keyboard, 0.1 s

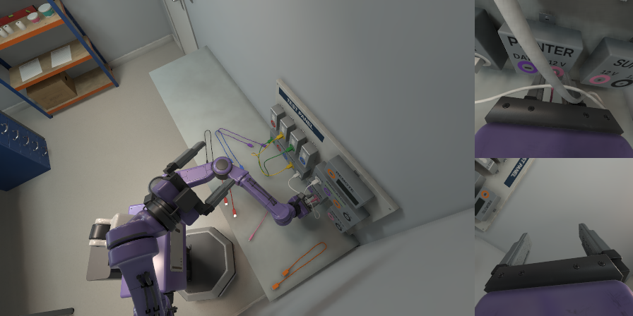R -102 449 211, 62 16 77, -50 -68 55, 94. L 229 1132 327, 76 49 43, 49 0 -87, 33. Base. Camera 1235, -10 89 45, 99 12 0

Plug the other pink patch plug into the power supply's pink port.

L> a12 r3 s6
